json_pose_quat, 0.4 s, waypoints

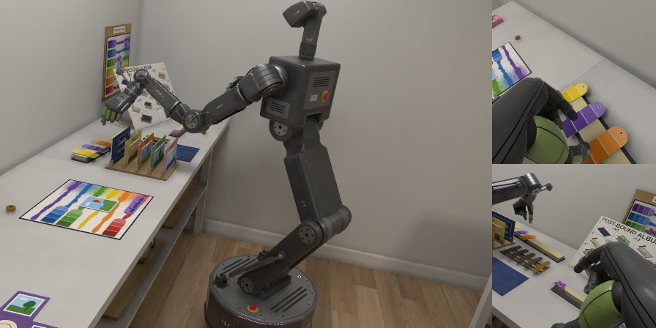R 439 -119 224, -1 58 -82, 64 63 44, 50, tips 15 2 124, 15 91 125, 6 44 74, -10 40 66, -21 39 60. L 579 490 128, 32 7 -94, 24 -97 2, 19, tips 15 -23 124, 15 -70 125, 7 -43 74, -10 -41 66, -22 -39 59. Base. Camera -932 1610 727, 54 -76 -36, -77 -62 16
{"right": {"position": [0.439, -0.119, 0.224], "rotation": [0.108, -0.322, -0.897, -0.282], "gripper": 0.050, "thumb": [0.015, 0.002, 0.124], "index": [0.015, 0.091, 0.125], "middle": [0.006, 0.044, 0.074], "ring": [-0.010, 0.040, 0.066], "little": [-0.021, 0.039, 0.060]}, "left": {"position": [0.579, 0.490, 0.128], "rotation": [0.013, -0.978, -0.122, -0.166], "gripper": 0.019, "thumb": [0.015, -0.023, 0.124], "index": [0.015, -0.070, 0.125], "middle": [0.007, -0.043, 0.074], "ring": [-0.010, -0.041, 0.066], "little": [-0.022, -0.039, 0.059]}, "base": [0.000, 0.000, 0.000]}

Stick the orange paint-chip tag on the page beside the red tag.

{"right": {"rotation": [0.109, -0.322, -0.897, -0.282], "thumb": [0.015, 0.003, 0.125], "index": [0.015, 0.092, 0.126], "middle": [0.006, 0.044, 0.073], "ring": [-0.010, 0.041, 0.066]}, "left": {"position": [0.603, 0.486, 0.042], "rotation": [0.018, -0.966, -0.215, -0.142], "thumb": [0.014, -0.023, 0.124], "middle": [0.007, -0.044, 0.074], "little": [-0.021, -0.040, 0.058]}}
